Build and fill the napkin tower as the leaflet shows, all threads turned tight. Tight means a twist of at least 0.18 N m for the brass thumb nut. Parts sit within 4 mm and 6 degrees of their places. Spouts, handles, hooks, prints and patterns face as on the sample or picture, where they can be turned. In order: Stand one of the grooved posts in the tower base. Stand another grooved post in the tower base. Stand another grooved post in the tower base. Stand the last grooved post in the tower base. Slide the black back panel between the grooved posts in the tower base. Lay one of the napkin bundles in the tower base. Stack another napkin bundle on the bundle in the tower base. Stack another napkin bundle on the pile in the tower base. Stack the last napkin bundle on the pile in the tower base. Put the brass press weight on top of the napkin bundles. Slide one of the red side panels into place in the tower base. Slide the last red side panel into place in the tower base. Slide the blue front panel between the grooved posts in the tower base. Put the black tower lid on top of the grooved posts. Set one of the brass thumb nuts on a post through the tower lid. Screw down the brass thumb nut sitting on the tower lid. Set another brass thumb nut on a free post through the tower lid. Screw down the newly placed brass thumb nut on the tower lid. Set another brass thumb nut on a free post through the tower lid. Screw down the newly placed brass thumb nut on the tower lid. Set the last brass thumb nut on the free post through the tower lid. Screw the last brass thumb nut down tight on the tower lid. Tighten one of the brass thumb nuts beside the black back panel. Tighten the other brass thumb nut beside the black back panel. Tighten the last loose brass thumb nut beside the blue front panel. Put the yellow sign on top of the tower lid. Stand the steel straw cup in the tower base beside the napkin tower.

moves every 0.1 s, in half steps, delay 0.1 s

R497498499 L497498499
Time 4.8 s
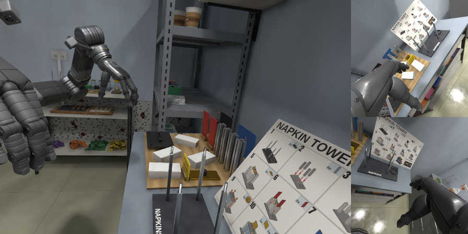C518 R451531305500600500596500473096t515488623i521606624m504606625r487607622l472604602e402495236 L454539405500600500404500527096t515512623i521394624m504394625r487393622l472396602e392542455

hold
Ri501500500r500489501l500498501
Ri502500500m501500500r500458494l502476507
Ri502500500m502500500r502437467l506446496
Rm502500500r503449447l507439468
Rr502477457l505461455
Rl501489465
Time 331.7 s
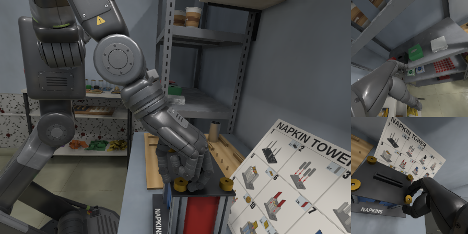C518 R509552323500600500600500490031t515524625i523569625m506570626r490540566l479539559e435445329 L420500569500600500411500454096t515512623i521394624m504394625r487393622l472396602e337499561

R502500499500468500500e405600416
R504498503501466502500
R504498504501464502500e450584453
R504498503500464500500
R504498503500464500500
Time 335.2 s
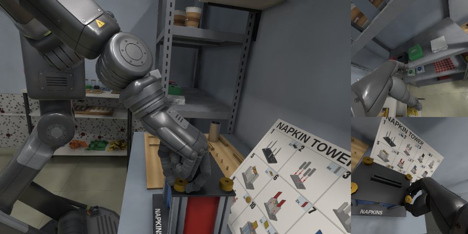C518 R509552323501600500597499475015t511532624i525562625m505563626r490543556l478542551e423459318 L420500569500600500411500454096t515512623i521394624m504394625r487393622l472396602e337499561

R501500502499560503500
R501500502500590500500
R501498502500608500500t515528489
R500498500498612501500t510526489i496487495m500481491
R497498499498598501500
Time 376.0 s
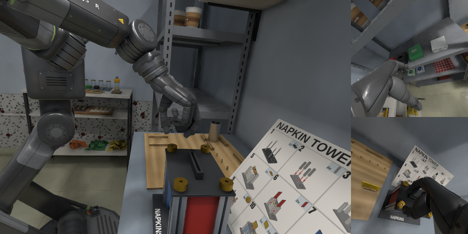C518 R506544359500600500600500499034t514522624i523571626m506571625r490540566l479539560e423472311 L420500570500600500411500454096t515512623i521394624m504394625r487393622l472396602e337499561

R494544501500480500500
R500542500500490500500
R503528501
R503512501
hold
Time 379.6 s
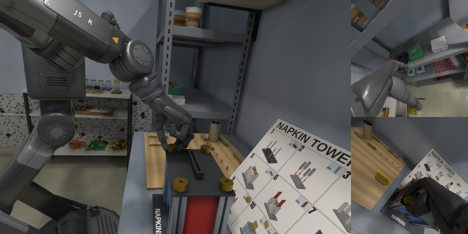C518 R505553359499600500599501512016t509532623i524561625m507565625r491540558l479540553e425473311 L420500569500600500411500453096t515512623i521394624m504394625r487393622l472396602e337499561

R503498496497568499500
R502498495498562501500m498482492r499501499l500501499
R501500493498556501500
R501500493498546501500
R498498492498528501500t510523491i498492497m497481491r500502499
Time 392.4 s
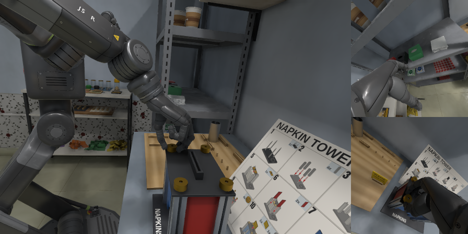C518 R504553358499600500597501524022t515530624i524567625m506567625r490540566l479539559e426464315 L420500569500600500411500453096t515512623i521394624m504394625r487393622l472396602e337499561

Rt501515495i499492498m500493497r500501498l500501498
Rt502522491i498488496m500489495r500500497l501500497
R500498500500502500500t501516494i499492498m500494498r500500497l501501497
R501498502501514502500t501516495i499491498m500493498r500500497l501501498
R501498502501532502500r500500497l500500498
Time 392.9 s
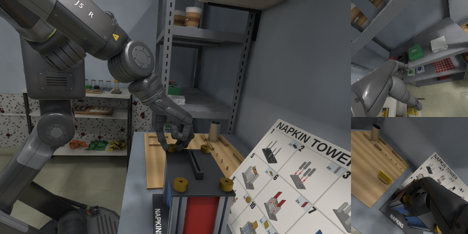C518 R504553358500600500595500531017t515533623i523566625m506565624r490540563l479540556e426461316 L420500569500600500411500453096t515512623i521394624m504394625r487393622l472396602e337499561

R501498502500546500500r500500497l500500498
R503498501498550501500t503516495r500500497l500500498
R503498501498550501500t506516495m499491497l500501498
R504498498500550500500t507519493i498491497m499489496r500501497l500501498
R504498498500538500500t508523491i498490497m499488495l500501498
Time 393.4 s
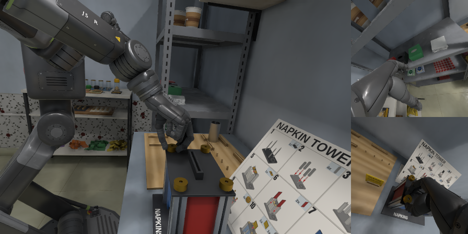C518 R504553359500600500599500489017t512533623i524564625m507566625r490541558l478541553e428472311 L420500570500600500411500453096t515512623i521394624m504394625r487393622l472396602e337499561

Rt508525490m499487494
Ri498490497r500501499l500501499
Rt509524490
Rr499501499
R503498496500504500500
R503498496500516500500
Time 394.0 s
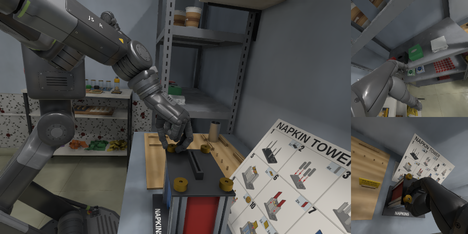C518 R504553359500600500598500481016t513533623i524563625m506566625r490542556l478542551e429474311 L420500570500600500411500453096t515512623i521394624m504394625r487393622l472396602e337499561

R503498496500522500500
R503498496498516501500
Rt510523491i497489496m499487495r500501500
hold
hold
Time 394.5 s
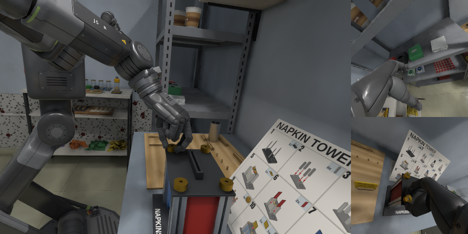C518 R504553359500600500596500471015t513534623i525563625m506565624r490542556l478542551e432475311 L420500570500600500411500453096t515512623i521394624m504394625r487393622l472396602e337499561

R503500496500512500500
R503500496500522500500
R503500496500518500500
hold
R502498495499504503500t511523491
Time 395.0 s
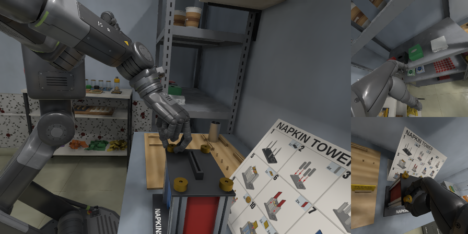C518 R504553359501600500592499462015t513534623i525563625m505565624r490543556l478542551e434477310 L420500570500600500411500453096t515512623i521394624m504394625r487393622l472396602e337499561

hold
hold
hold
R502500495500512500500
R502500495500522500500
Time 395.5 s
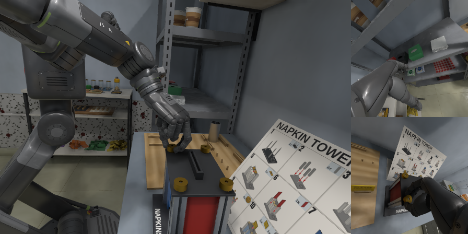C518 R504553359500600500592500461015t513534623i525563625m505565624r490543556l478542551e435477310 L420500570500600500411500453096t515512623i521394624m504394625r487393622l472396602e337499561

R502500495500520500500
Rt512523490i496489496
hold
R502500495499502503500
hold
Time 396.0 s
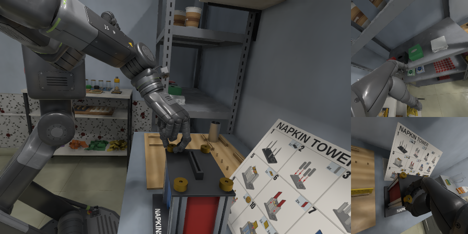C518 R505553359501600500588499452015t513534623i524563625m505565624r490543556l478542551e438479310 L420500570500600500411500453096t515512623i521394624m504394625r487393622l472396602e337499561

hold
Rt507512496i498494498m500493497
Rt500501500i501500500m500499500
Rt500499500i500501500m500501500
R501500493500504500500t500499500i500502500m500502500
R500500496t501499500i499502500m500503500
R500500500501502502500t500499500i499502500m500503500
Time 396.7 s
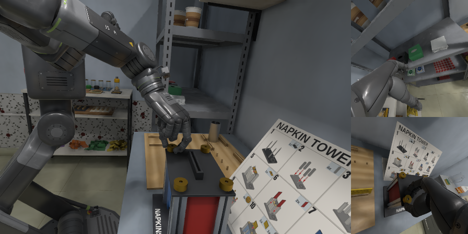C518 R505553358501600500587499451021t513530624i525565625m505567624r490543556l478542551e437479310 L420500569500600500411500454096t515512623i521394624m504394625r487393622l472396602e337499561

Rt501492500i499506500m500505500r500499502l501498502
Rt502492500i499507500m501503500r500498506l500499503
R503500501t502494501i499504501r500499505l501498506
Ri500500501m501500501r500499503l500499503
Ri500499500r500500502
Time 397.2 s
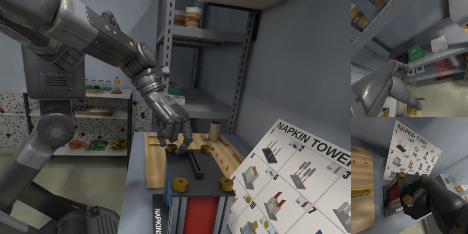C518 R504553358500600500587500450034t515523624i524573626m506571625r490541561l478540556e438479310 L420500569500600500411500454096t515512623i521394624m504394625r487393622l472396602e337499561

R501490502t500506500i500495500m500496501r500499505l500499504
R501472502i500494500m500495500
R513466509502494499500m500494500
R534474523505482497500t500504499i500497499m500497499l501500500
R553490543509472496500t501513497i499494498m500494498r500500498l501501498
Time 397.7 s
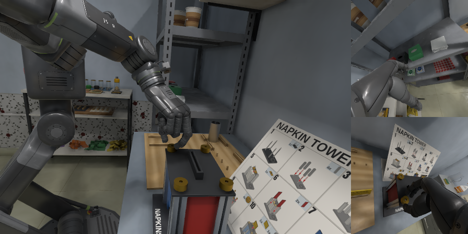C518 R506548359501600501588500453022t515528624i524566626m506566625r490540566l478539560e437479310 L420500569500600500411500453096t515512623i521394624m504394625r487393622l472396602e337499561

R566506557511468495500t500502500i500498500m500498500r500500499l501500500
R562518567512468496500t501506498i499495499m500496499r500500498l500500499
R552522573513466496500t500494502i500502501m500502501r500500501l500500501
R531522576513466494500t500495501
R514522578513466494500i501503501
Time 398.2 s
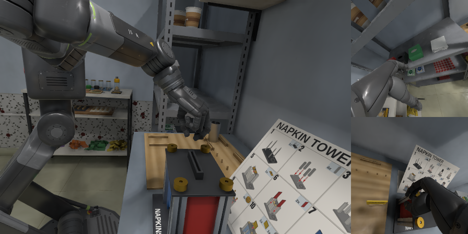C518 R520551376502599512598500480014t515533624i523562625m506563625r490540565l479539559e450488312 L420500569500600500411500453096t515512623i521394624m504394625r487393622l472396602e337499561

R502532575513466494500
R495548563513468494500
R494566543513468494500
R499580521511470495500
R500580504510478497500
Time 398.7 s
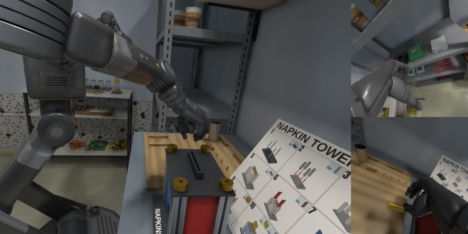C518 R520561391503598522600496506019t515530624i524564626m506564625r490540566l479539559e456492313 L420500570500600500411500454096t515512623i521394624m504394625r487393622l472396602e337499561

R499564498506486499500
R500538500
R503516501
R503504501500500500500
hold
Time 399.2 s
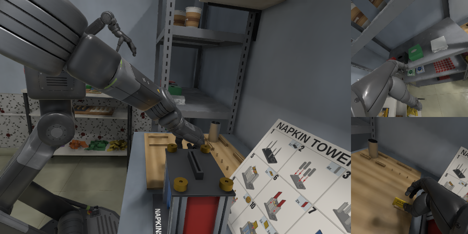C518 R519574392501596527598494518019t515530624i524564626m506564625r490540566l479539559e458495314 L420500569500600500411500453096t515512623i521394624m504394625r487393622l472396602e337499561

hold
R502510499499500498500
R501522497
R500530500
R501532502t500502500i500497500m500497500
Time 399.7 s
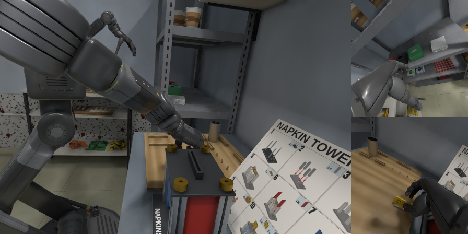C518 R519578391502596526598493518019t515530624i524564626m506564625r490540566l479539559e459496314 L420500569500600500411500454096t515512623i521394624m504394625r487393622l472396602e337499561

R501528502t500505500i500495500m500495500
R502520499i500494500
Rt500504500i500494500m500495500
R503502501t500503500i500494500m500495500
R501500502t500503500i500494500m500495500
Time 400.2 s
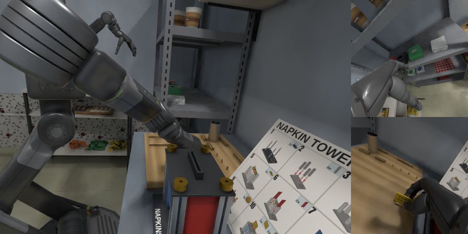C518 R519582391502596526598493518008t515535624i524557626m506558625r490540566l479539559e461498315 L420500569500600500411500454096t515512623i521394624m504394625r487393622l472396602e337499561

Rt500504500i500494500m500495500
Rt500504500m500495500
Rt500501500i499497499m500499500
Rt500505498i498496498m500499498r500500499l500500499
Rt501509496i498494497m500497497r500500497l500500497
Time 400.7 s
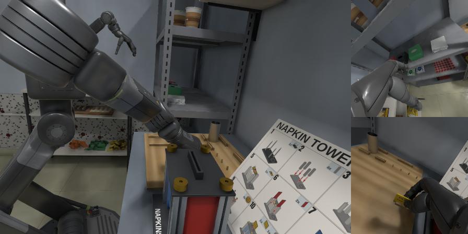C518 R519582392502596526598493518001t515537625i524552626m506553625r490540566l479539559e461498315 L420500569500600500411500454096t515512623i521394624m504394625r487393622l472396602e337499561

Rt501512496l501500497
R503490501t501510497r500500497
R502474499t501510497i498494498m500496499r500500497l501501498
R502456499i498493498l501500498
R501444502r500500497l500500498
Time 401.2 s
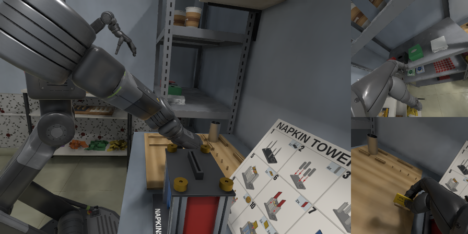C518 R519579391502596526598493518000t515538624i524552626m507553625r490540562l479540556e460497315 L420500569500600500411500454096t515512623i521394624m504394625r487393622l472396602e337499561

R501428502m499496498r500500497l500500498
R501412502497500499500e467474487
R502400499r500501497l500501498e467472492
R501396497497502499500e467472492
R500396487496502502500
